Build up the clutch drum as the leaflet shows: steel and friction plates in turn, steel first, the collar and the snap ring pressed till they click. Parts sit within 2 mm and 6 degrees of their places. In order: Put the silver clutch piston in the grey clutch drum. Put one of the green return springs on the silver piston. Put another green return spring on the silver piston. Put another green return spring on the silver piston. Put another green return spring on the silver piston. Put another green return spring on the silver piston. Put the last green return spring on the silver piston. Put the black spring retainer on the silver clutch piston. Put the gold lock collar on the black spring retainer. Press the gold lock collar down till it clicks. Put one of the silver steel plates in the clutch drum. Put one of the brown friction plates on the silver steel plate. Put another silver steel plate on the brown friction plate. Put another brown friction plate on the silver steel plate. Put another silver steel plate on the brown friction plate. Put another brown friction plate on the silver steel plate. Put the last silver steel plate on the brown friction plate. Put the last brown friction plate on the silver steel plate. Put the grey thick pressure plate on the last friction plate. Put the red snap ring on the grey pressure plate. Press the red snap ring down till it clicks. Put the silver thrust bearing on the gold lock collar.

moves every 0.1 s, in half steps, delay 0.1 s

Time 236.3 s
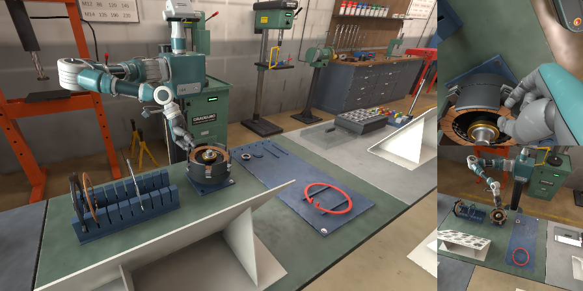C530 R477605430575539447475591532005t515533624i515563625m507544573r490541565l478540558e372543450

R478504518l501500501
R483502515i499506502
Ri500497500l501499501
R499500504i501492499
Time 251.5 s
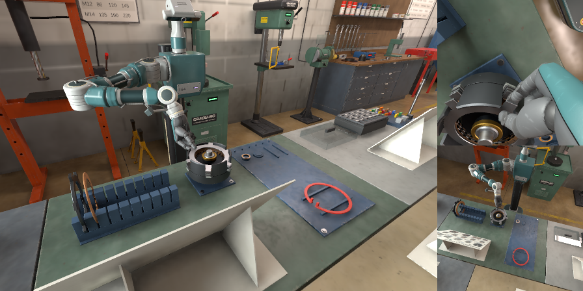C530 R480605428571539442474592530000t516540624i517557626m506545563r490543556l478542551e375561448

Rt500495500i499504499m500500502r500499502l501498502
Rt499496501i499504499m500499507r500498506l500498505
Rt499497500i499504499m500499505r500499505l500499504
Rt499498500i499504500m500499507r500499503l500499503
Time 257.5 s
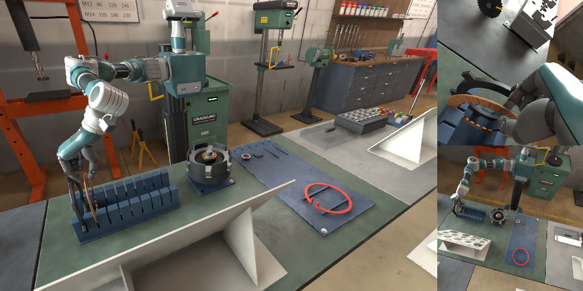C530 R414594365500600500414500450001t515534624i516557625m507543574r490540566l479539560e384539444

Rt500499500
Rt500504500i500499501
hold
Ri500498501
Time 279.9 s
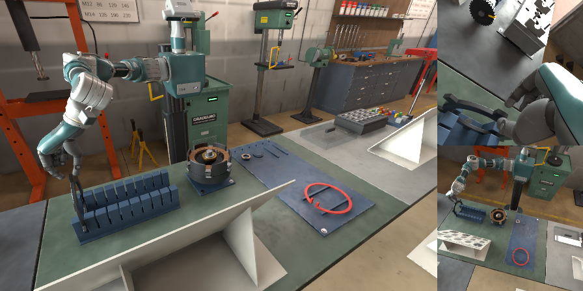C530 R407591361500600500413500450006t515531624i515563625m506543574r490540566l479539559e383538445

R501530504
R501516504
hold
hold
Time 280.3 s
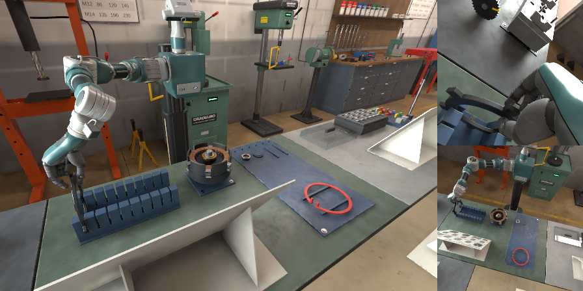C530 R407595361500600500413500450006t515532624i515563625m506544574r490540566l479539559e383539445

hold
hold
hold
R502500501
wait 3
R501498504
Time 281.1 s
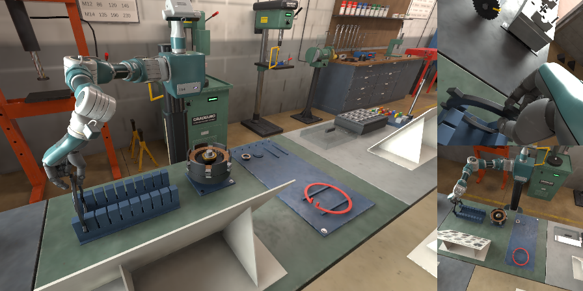C530 R407596361500600500413500450006t515532624i515563625m506544574r490540566l479539559e383539444

Rt500504500i500496500
hold
Rt500504500i501495500
Rt500499500i501495500
Ri501495500
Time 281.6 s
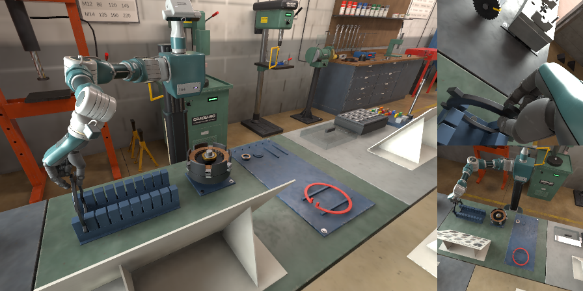C530 R407596361500600500413500450002t515534625i516558626m506544574r490540566l479539559e383539444

Ri500495500
Ri500495500
Rt501507498i501495498m500500499
Rt501515496i502488495m500500497r500500498l500500498
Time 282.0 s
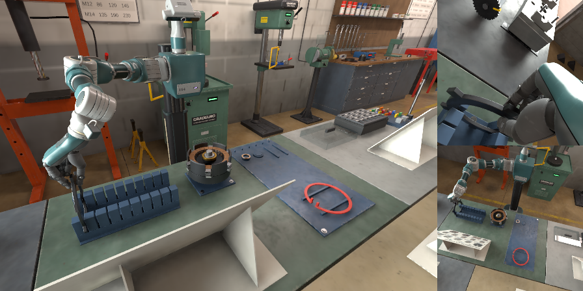C530 R407596361500600500413500450000t515533624i516552626m506543574r490540566l479539559e383539444

Rt501516495i502487494r500500497
Rt501512497i502490496m500500497l501500497
Rt501514496i502488495m500500497r500500497
Rt502516495i503485494m500500497r500500497l501501498
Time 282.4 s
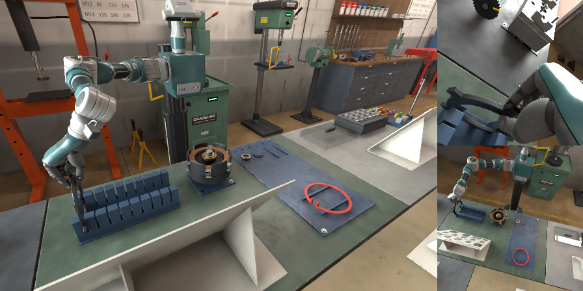C530 R407596361500600500413500450000t515535624i517552625m506544571r490540563l479539557e383539444

Ri503484493m500500497l500500498
Rm500500497r500500497l500500498
Rt500516494i500483492m500500497l500500498
Rt500518493i500481491m500500497r500500497l500501498
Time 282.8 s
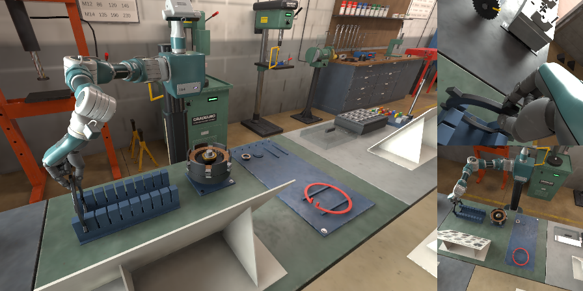C530 R407596361500600500413500450000t517536624i521552626m506544567r491540559l479540554e383539444

R503488503t500521492i499478489m500500497l500501498
R503470503t501521492i499478489r499501498
R501440504m500501498l500501499
R500410506l500501499
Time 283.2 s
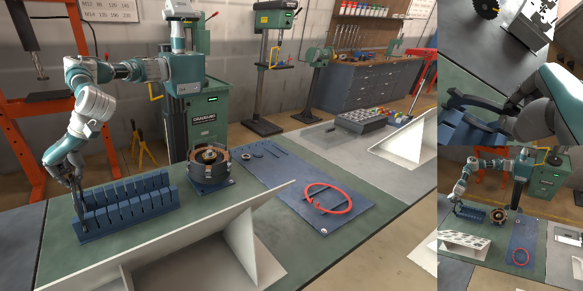C530 R407591361500600500413500450000t515536624i517552625m506544564r490541557l479541552e383538445

R502392506501500496500i504479490r500501499
R501394504504500491500
R499404502510500483500t504522491r500502499
R494416502514500476500
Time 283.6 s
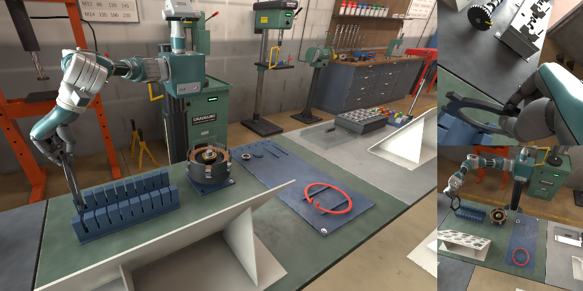C530 R407571361506600503413507450000t513536624i517552625m506545563r490542556l478541551e385531445

R497424505517500469500
R505434513516502465500
R519446524514506465500t506521492
R530464538510510468500
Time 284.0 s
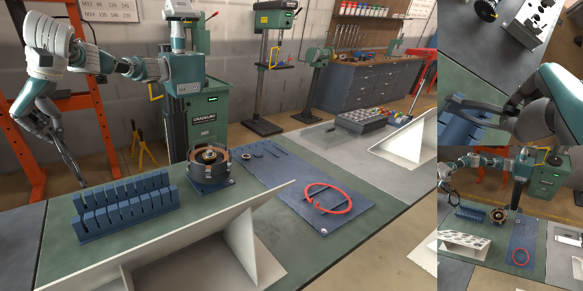C530 R408559362526596513416529453000t513536624i517552625m506545563r490543556l478541551e389526445

R544482549508514469500e478500510
R555496562507520469500e458510515
R564504570505524470500e447520520
R567508576505524470500e447526520
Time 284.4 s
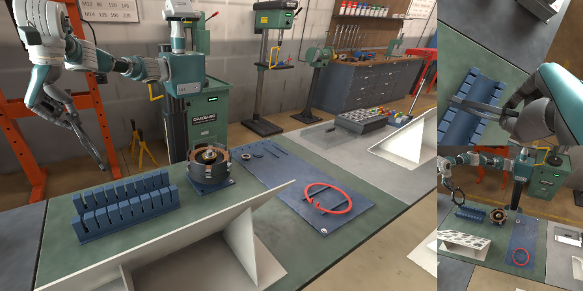C530 R418556372547587514420549465000t513536624i517552625m506545563r490543556l478541551e381528448

R569510575505524470500t507522491i504480490e453526518
R569510575504524468500
R571510575506524467500
R569510575506524467500
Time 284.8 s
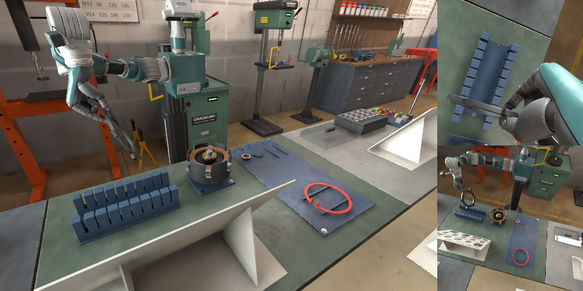C530 R433558386566575506427565479000t514536624i517552625m506545563r490543556l478541551e371534453

R571508575506524467500
R571510575504524468500
R571510575504522468500
R572510576504522468500t504514495i504478490
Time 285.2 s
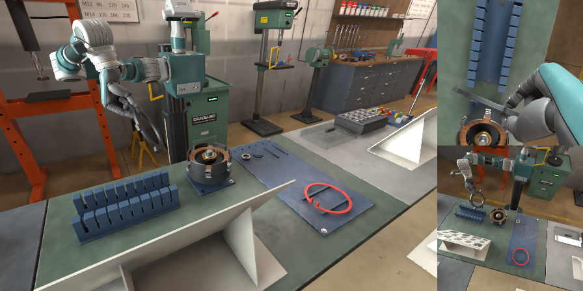C530 R447560401580559495440580492000t517543622i517552625m506545563r490543556l478541551e364539456

R572510576504524468500t502512495i504480491e473514522
R572512576504524468500
R568514571504524468500i504479490
R562524562502522468500i504480490
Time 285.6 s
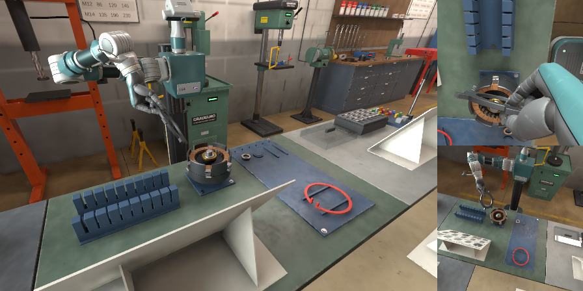C530 R462562415589542482458591503000t517543622i517552625m506545563r490543556l478541551e360541460

R554536550498522469500
R547552539494524469500
R541564531490524468500i504478489
R536570526488522468500t502513495
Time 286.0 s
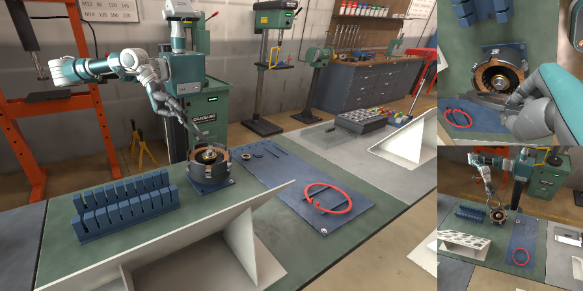C530 R473570423592522467479598506000t517542622i517552625m506545563r490543556l478541551e358545461

R533570522486522471500
R531566523487520472500
R529558524489516474500i504477489
R520534520494508483500
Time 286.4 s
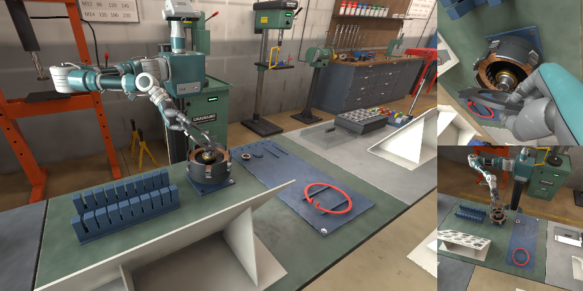C530 R479583426588501452499600499000t517542622i517552625m506545563r490543556l478541551e359550460

Rt501513495
hold
R501500504499500498500
hold
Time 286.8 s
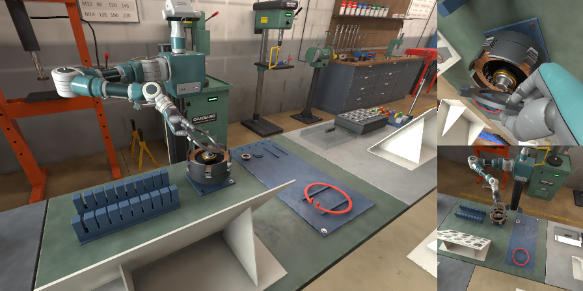C530 R480585428587496450504600498000t517542622i517552625m506545563r490543556l478541551e360551459

hold
R501486504
R501476504
R503474503499504498500
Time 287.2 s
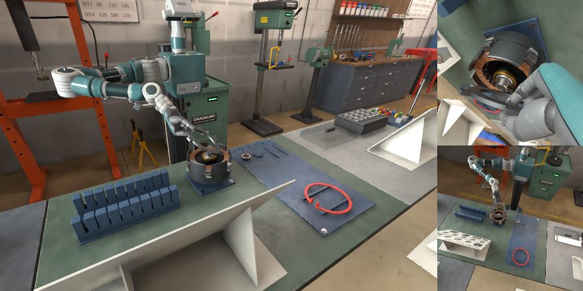C530 R480584428587495450504600498000t516542622i517552625m506545563r490543556l478541551e360551459

R507480502501508496500
R514486498505514495500t501513495
R517490495507520494500
R517494495509524494500
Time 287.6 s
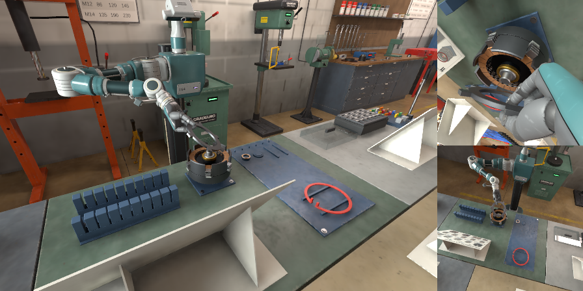C530 R482581427583495444506600500000t516542622i517552625m506545563r490543556l478541551e364551456

R517496495508526492500
R518498497508526492500e540498471
R519496495507526494500
R519496495507524494500
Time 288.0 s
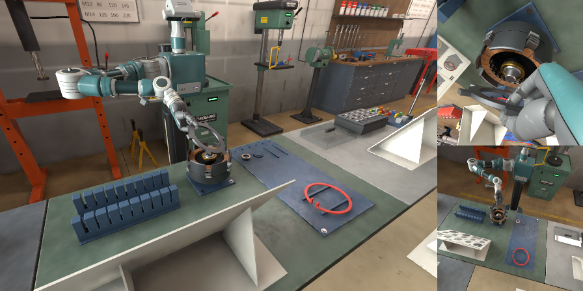C530 R485581425569496428511599505000t516542622i517552625m506545563r490543556l478541551e373550449

R517496495507522494500
R510496499505516495500
hold
hold
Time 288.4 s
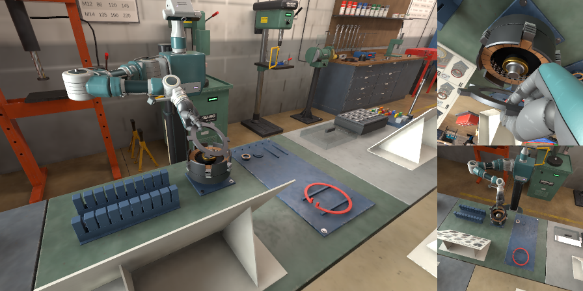C530 R487581423561497421514599508000t516542622i517552625m506545563r490543556l478541551e379551445

hold
R506506498499498498500
R509516496501496498500
R507522496
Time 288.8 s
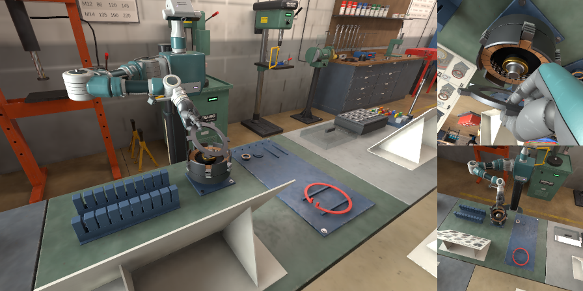C530 R488583423562498421515599508000t516542622i517552625m506545563r490543556l478541551e379552445

R502520499
R499518504501500502500t501512496i505476488
R498518507501500504500
R498518507503500505500
